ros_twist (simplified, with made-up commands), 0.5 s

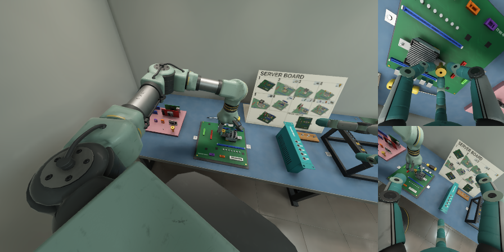R 456 -131 372, 60 54 -60, 60 -79 -11, 142, tips 0 -82 147, 71 41 147, -71 41 147. L 529 165 68, 0 0 -100, -100 5 0, 27, tips 0 22 147, 19 -11 146, -19 -11 146. Base. Head 38 48. Camera 88 48 575, 52 41 -75, 61 -79 0

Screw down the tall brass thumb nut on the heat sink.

right_twist: {linear: {x: 0.000, y: 0.000, z: 0.000}, angular: {x: 0.00, y: 0.00, z: 0.00}}
right_gripper: {position: 0.142}
right_thumb: {thumb_x: 0.000, thumb_y: 0.000, thumb_z: 0.000}
right_index: {index_x: 0.000, index_y: 0.000, index_z: 0.000}
right_middle: {middle_x: 0.000, middle_y: 0.000, middle_z: 0.000}
left_twist: {linear: {x: 0.001, y: 0.000, z: -0.002}, angular: {x: 0.01, y: 0.00, z: 1.61}}
left_gripper: {position: 0.019}
left_thumb: {thumb_x: 0.000, thumb_y: -0.009, thumb_z: -0.001}
left_index: {index_x: -0.006, index_y: 0.004, index_z: 0.000}
left_middle: {middle_x: 0.007, middle_y: 0.003, middle_z: -0.001}
cmd_vel: {linear: {x: 0.000, y: 0.000}, angular: {z: 0.000}}
head: {pan: 0.00, tilt: 0.00}
